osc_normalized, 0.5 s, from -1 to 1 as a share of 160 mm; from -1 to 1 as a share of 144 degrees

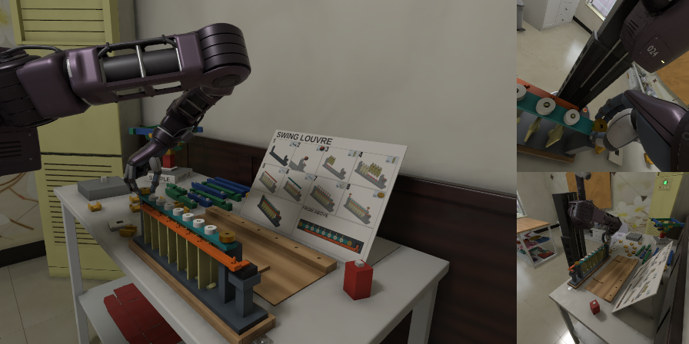R 293 -142 927, -1 0 -100, -86 52 1, 18, tips 14 24 104, 21 53 105, 5 55 106, -8 33 51, -17 33 46. Base. Camera -162 -745 1143, 82 52 -23, 54 -84 2

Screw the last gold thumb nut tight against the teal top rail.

[-0.003, 0.001, 0.002, 0.000, -0.001, -0.263, 0.91, -0.008, -0.018, 0.006, -0.004, 0.011, 0.001, 0.000, 0.012, 0.004, -0.006, 0.005, -0.021, -0.002, 0.007, -0.011, 0.000, 0.000, 0.000]
